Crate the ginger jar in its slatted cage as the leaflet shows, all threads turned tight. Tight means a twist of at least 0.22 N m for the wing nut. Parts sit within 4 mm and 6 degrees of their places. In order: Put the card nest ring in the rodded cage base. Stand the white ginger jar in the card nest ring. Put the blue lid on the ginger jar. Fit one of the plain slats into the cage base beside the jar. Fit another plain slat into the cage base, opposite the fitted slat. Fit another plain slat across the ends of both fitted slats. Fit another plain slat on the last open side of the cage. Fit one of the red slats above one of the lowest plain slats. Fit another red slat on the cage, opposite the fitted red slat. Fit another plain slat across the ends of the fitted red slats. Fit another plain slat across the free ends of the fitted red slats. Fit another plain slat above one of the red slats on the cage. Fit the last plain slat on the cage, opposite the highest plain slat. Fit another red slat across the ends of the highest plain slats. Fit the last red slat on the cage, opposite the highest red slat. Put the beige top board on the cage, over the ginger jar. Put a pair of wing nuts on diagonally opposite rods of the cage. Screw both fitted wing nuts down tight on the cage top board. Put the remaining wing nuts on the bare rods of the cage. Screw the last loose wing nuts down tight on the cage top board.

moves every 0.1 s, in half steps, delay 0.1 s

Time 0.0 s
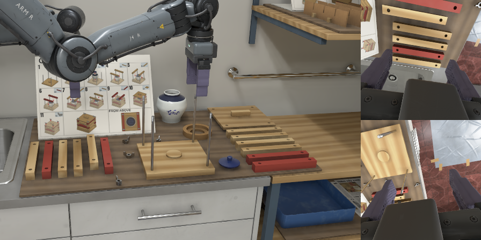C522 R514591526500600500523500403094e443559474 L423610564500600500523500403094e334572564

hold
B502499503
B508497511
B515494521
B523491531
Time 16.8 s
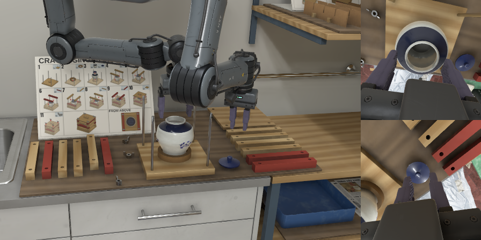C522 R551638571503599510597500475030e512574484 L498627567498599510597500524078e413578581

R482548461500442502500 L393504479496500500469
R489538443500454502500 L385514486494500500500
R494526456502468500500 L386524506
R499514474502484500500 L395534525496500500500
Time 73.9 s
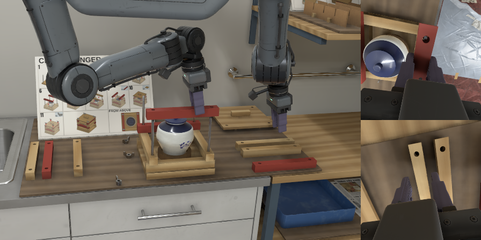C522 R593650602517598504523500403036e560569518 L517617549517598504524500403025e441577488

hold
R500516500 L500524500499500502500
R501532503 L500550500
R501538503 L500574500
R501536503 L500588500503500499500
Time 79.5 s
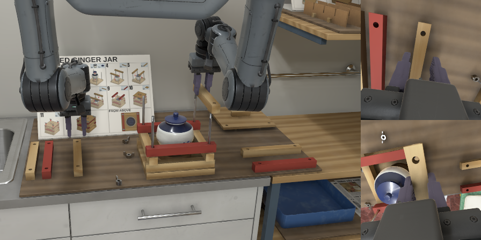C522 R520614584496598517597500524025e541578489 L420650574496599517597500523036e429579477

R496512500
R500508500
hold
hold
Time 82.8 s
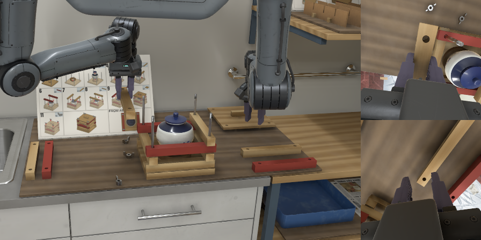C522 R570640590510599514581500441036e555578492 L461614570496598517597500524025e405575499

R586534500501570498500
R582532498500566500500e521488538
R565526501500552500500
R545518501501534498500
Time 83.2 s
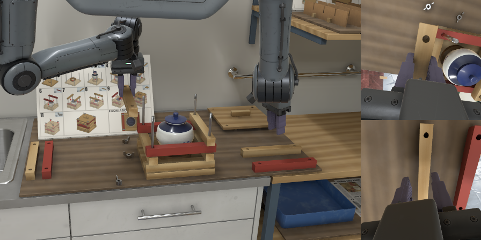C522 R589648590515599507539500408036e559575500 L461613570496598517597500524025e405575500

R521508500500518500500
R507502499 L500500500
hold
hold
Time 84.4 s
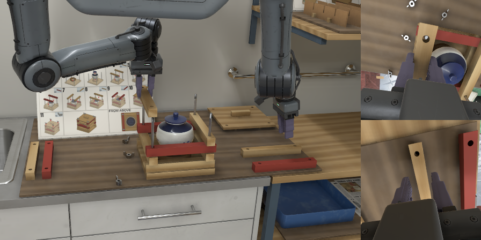C522 R596650590516599504523500403036e561574504 L475614574495598517597500524025e415575507

L498510499
L500504500
hold
hold
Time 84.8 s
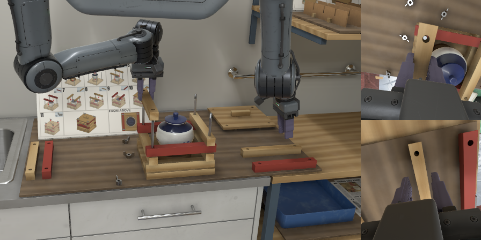C522 R596650590516599504523500403036e560574504 L476617574496598517597500524025e416575506

R502516501 L500520500
R501532503 L500544500
R501536503 L500562500
R501536503 L499572502
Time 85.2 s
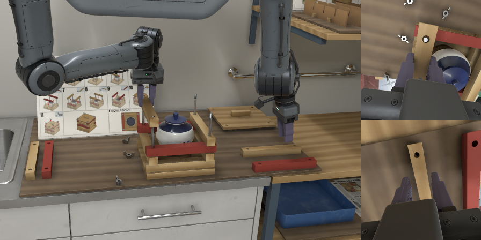C522 R596655590516599504523500403036e560574506 L476623574496598517597500524025e418576503

R499536502 L499568502
R500534500501498498500 L499554502
R499530502 L499540502
R499522502500500500464 L502528501500500500510
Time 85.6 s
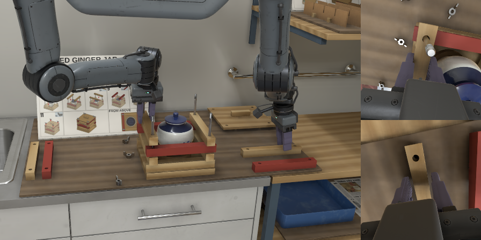C522 R596663590517598504524500403036e560572509 L476637574496598517597500524025e425578496

R499512502 L499514502500500500506
R500504500
hold
L500500500
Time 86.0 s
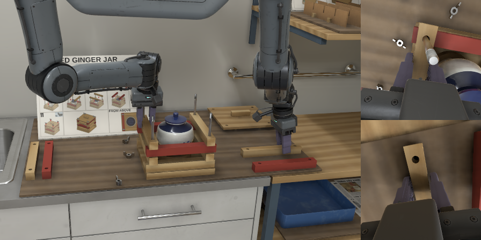C522 R596665590517599504524500403026e560572511 L476640574496599517597500524034e427578494

hold
R500494500 L500496500
R500472500 L500470500
R496446500 L496446498
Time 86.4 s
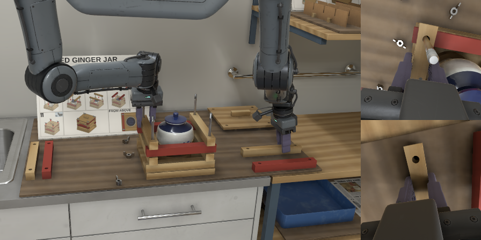C522 R596664590517599504524500403025e560572511 L476639574496598517597500524031e427578495

R466428496 L473454495
R434418492 L446476487498500499505
R410422486 L414486484
R404424485 L393488489
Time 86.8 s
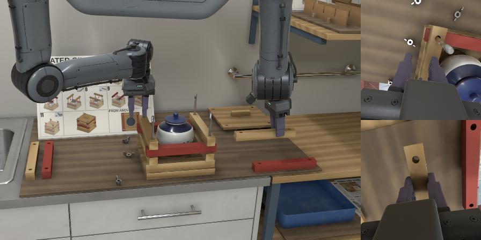C522 R586647589517598505524501403025e558575502 L467630572496599517597500524031e419578495

R403424487 L384504502
R403424487 L383522515
R403424487 L383532524
R401424486 L383536524
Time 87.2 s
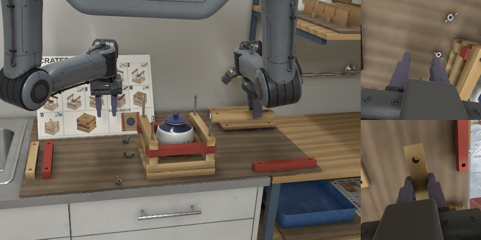C522 R564630586517598505524501403025e561576495 L442632574497599516597499524036e415579482

R401428486 L383538515
R398434487e509494525 L384538502
R389452482 L385538487501502503500
R381472480 L386538471
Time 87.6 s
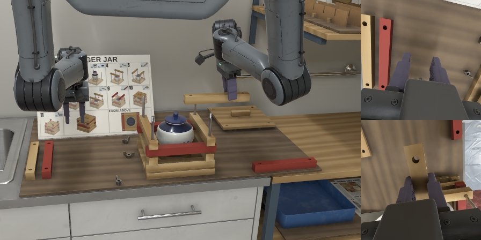C522 R542615583517598505524501403025e566575498 L415640575496599516597500523036e425579478

R381490480 L390536464
R387498483 L398534466
R408500485 L421526474
R436498489 L445518480
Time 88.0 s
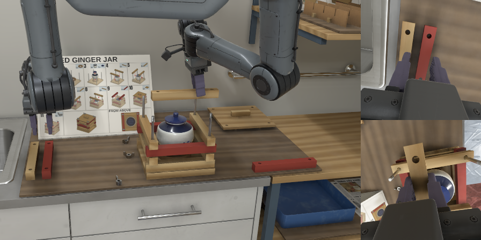C522 R516612578517598504524500403025e560574505 L391648568496599516597500523036e431579478

R470500493 L473510490
R491500500
hold
hold
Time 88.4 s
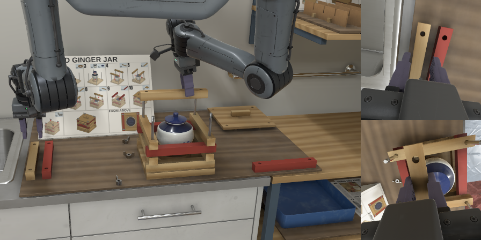C522 R510612577517598504524500403025e557574507 L387650566496599517597500523036e432579479

R496500520
R491500543
R486500556
R486502556
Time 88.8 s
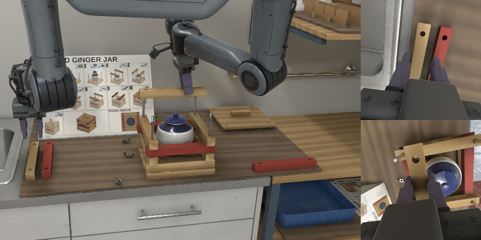C522 R509612584517599504524500403025e553573510 L386650566495599517597501523036e432579479

R489506542 L500500500
R493510526
R496514512
R498514504
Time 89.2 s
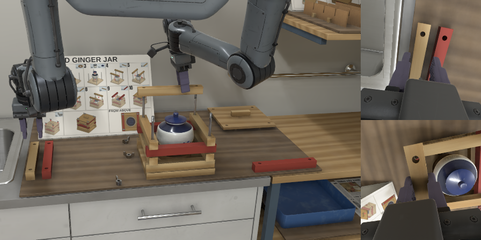C522 R507614592517599504523500403025e547571516 L386650566495599516597501523036e432579479

R500510500
hold
hold
hold
R500522500 L498522499
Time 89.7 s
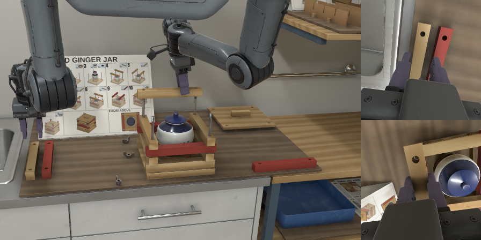C522 R507616592517599504524500403025e546571516 L386650566495599516597501523036e432579479

R500546500 L498542499
R501560498 L498552499501498498500
R500562500 L497550501
R500552500 L500544500
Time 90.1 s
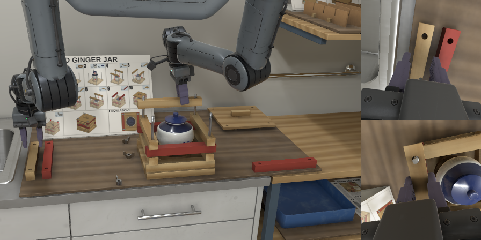C522 R507625592517598504523500403025e544572514 L386658566496599517597500524036e432579481

R500534500500500500511 L498532499499500502464
R500516500 L500516500
hold
L500502500
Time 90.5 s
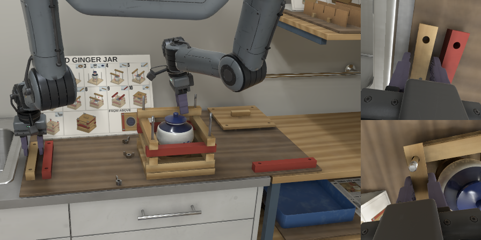C522 R507633592517598504523500403029e541572512 L386665566496599516597500524036e430579483

hold
hold
hold
hold
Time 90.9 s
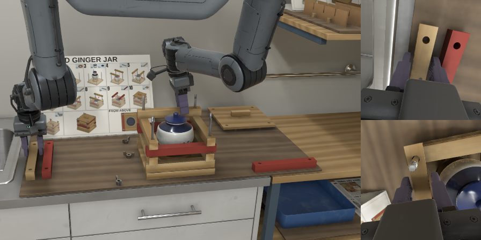C522 R507633592517598504523500403036e541572512 L386665566496599516597500524035e430579484

hold
hold
R500494500 L500494500
R499470502 L500470500
R499444502 L505444498
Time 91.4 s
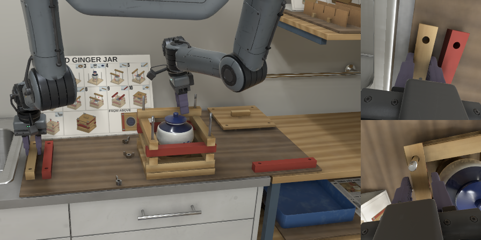C522 R507632592517598504523500403036e542572512 L386664566496599516597500524025e430579483

R499438511 L529422493
R502446517 L556410484
R536464517 L572406479
R576482511 L580408477
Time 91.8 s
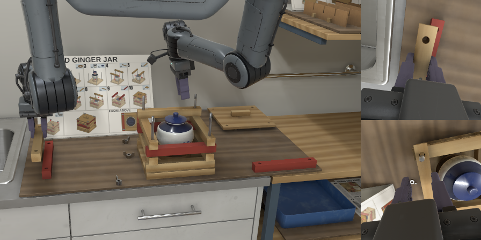C522 R508619594517599504524500403036e544571516 L394645564495598517597501524025e433578475

R598510498 L585410477
R606530488 L585410477
R609540486 L585410477
R612540485 L587412476501504498500
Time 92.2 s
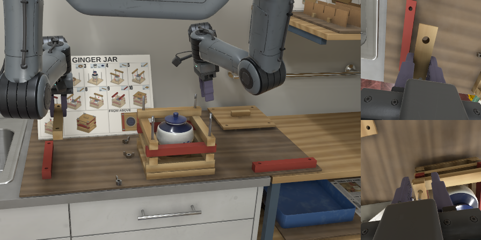C522 R530622593517599504523500403036e553573510 L413625559495598517597501524025e422577461

R610538484 L597430475501514498500
R610540481 L609450469498526499500e431490520
R607540473 L617472467498542499500e455496526
R604540462 L620490466498554499500e485502524
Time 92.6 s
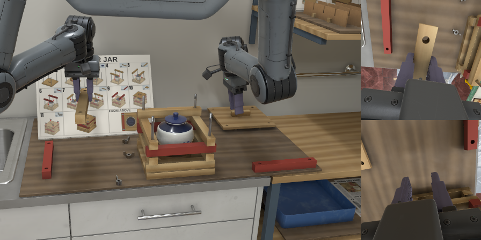C522 R555631590517599504523500403036e558576500 L435611552498598518600501509025e402574461

R600538451 L625500464498558499500e505508525
R599538446 L627500465500558500500
R597540445 L626500467500558500500
R594538446 L624502466498558499500
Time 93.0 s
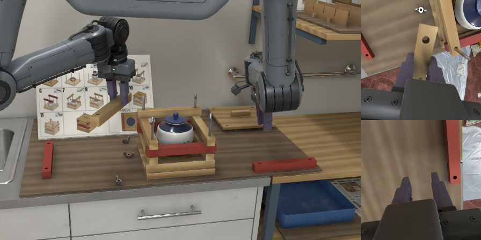C522 R577640578517599504523500403036e560578489 L463610545505598517594501467025e400575469

R594536446 L625504464499558497500
R589536447 L625504464499560497500
R569530460 L624504466500560500500
R548518473 L625506464500560500500
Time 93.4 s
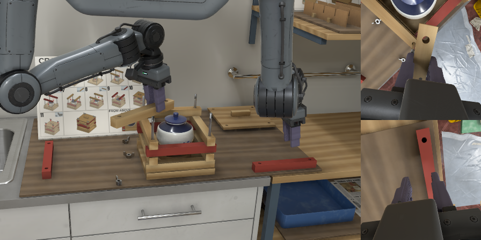C522 R597648567516599504523500403036e557579482 L490611536512599512570500429025e411578476

R524508488 L620506466500560500500
L614506465498556499500
L591504473498544499500
L563502484501530498500
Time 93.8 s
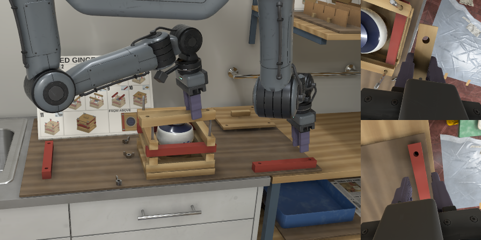C522 R602650564517599504523500403036e557579481 L514612530515599506537500407025e430579481

L530500491501516498500
L508500498
hold
hold
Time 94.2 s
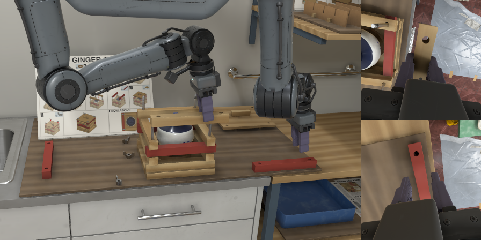C522 R602650564517598504523500403036e557579481 L522613527517598504523500403025e436578482

L493500521
L488502544
L486502556
L487500559
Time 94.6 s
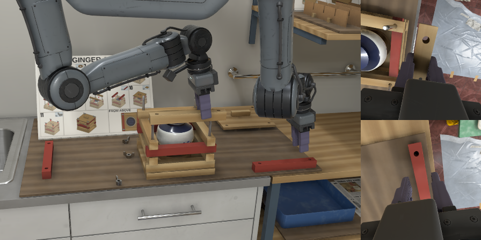C522 R602650564517598504523500403036e557579481 L521613532517598504524500403025e437578482

L486500561
L487502559
L490506545
L493510526
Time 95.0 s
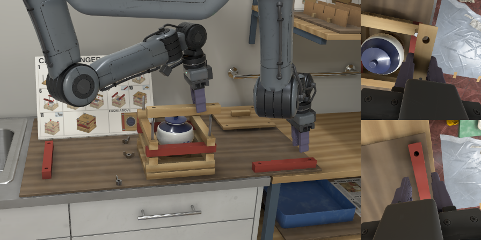C522 R602650564517598504523500403036e557579481 L518613547517598504524500403025e442577485

L496514512
L500514504
L499508502
L500502500
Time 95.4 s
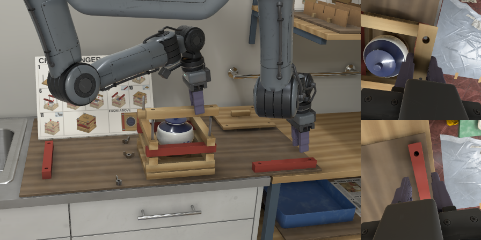C522 R602650564517598504523500403036e557579481 L517616549517598504524500403025e442577487

hold
hold
R499520502 L500522500
R501542503 L500546500
R501552503 L498560499
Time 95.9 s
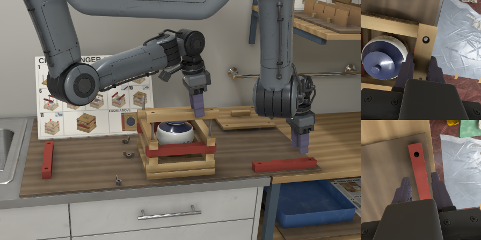C522 R602652565517598504523500403036e557579482 L517619549517598504524500403025e442577487

R501552503e505498516 L500564500
R501544503 L500552500
R502532501500500500464 L500534500500500500511
R499516502 L500516500
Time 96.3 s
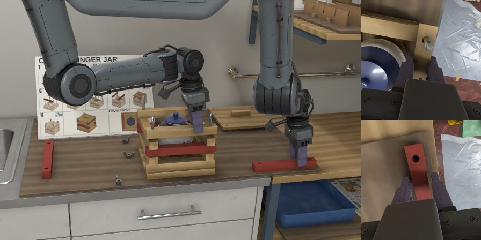C522 R602664565517599504523500403036e558578485 L517632549517598504524500403025e439577488

hold
hold
hold
hold
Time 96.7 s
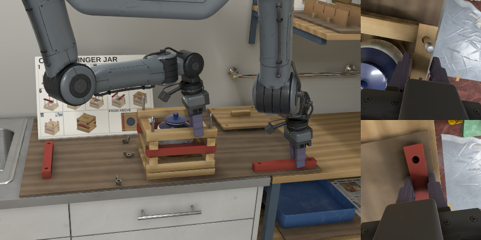C522 R602665565517598504523500403025e558578486 L517634549517599504524500403036e439577488

R501496498 L500496500
R501474498 L500470500
R495448502500496500500 L496448500500498500500
R467432514500478500500 L473462504500490500500
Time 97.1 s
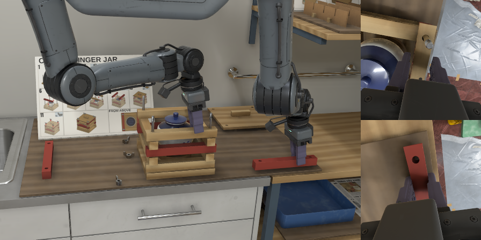C522 R602661565517598504524500403025e558578485 L517629549517598504524500403036e439577488

R436428523500458500500 L443488510500480500500
R413432528500444500500 L410500516500468500500
R405438534499436502500 L389500518500460500500
R403440534499434502500 L378500521499456502500
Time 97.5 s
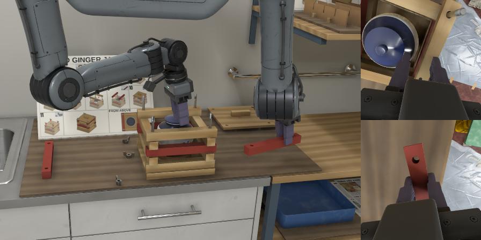C522 R587645570515598510555500417025e557579478 L502626552516598507542500409036e433579483

R400438535500434500500 L377502523499456502500
R400438535500434500500 L378502521500454500500
R401438533499434502500 L379504520500454500500
R400438535499434502500 L378512521502454501500
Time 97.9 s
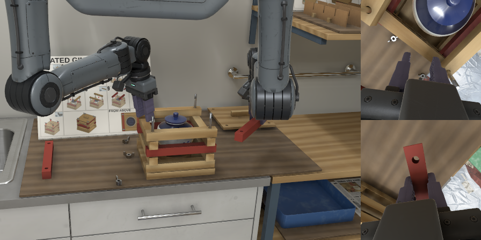C522 R565632578508598516589500455025e554579478 L474626556513598512571499429036e424579472

R401438533499436502500 L378524521501454503500
R404440533500436500500 L379534520499456502500
R409444531500440500500 L383540520500456500500
R429454523500454500500 L385544521500454500500
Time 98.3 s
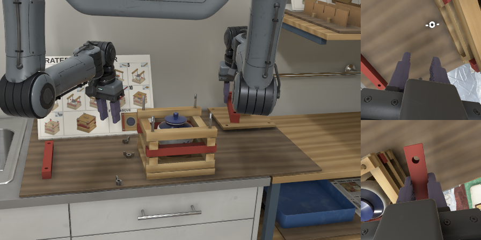C522 R543618585500598517600500503025e545579486 L447632561508599515591499458036e423577465

R450468517499468502500 L385544521502454501500
R476484507499482502500 L385544521501456503500
L383542520499456502500
R500500500 L386540519500456500500
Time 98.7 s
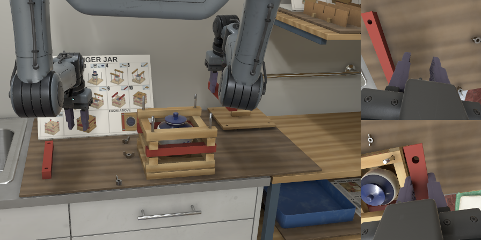C522 R534612588495598517597500524025e538578492 L421641565501599517600500491036e428577465

L396540517502458501500
L417532515501466503500
L442522512499478502500
L469510506500488500500
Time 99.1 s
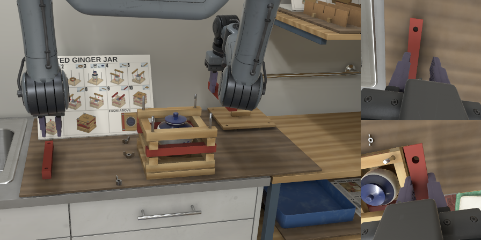C522 R534612588495598517597500524025e538578491 L400649568496599517598500520036e430579474

hold
hold
hold
R478500495
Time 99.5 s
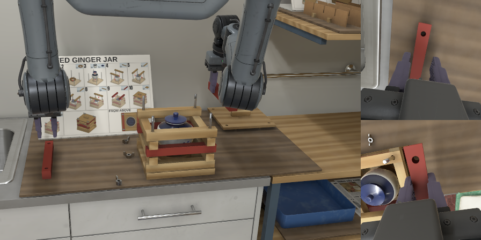C522 R534612588495598517597500524025e538578491 L397650569496599517597500523036e429579476

R456502488
R447502485
R444502486
R455506490
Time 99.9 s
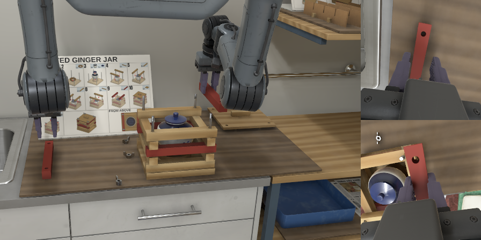C522 R524612585496598517597500524025e539578490 L397650569496599517597500523036e429579476

R474512493
R488516496500500500500
R496514498
R500508500
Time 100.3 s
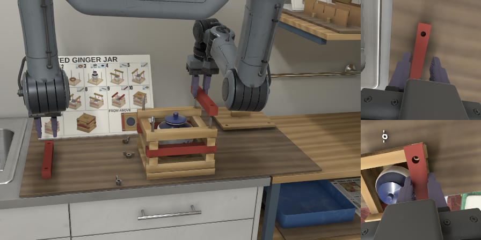C522 R519615584496598517597500524025e540578489 L397650569496599517597500523036e429579476

hold
hold
hold
R500516500 L500522500
R500532500 L498544499
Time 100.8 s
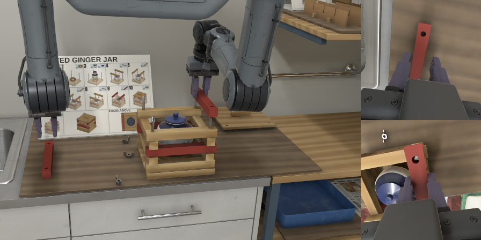C522 R519616584496598517597500524025e541578489 L397650569496599517597500523036e429579476

R501536498 L498552499
R500532500 L498550499
R500526500 L498542499
R500522500500500500511 L499532502500498500464
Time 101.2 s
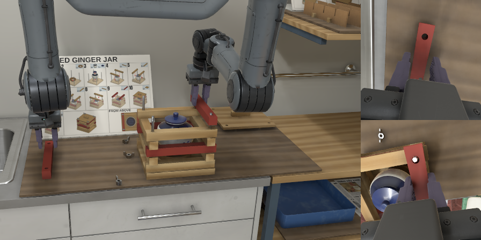C522 R519623584496598517597500524025e544579489 L397661569496599516597500523036e429579478

R500514500 L500518500
hold
hold
hold
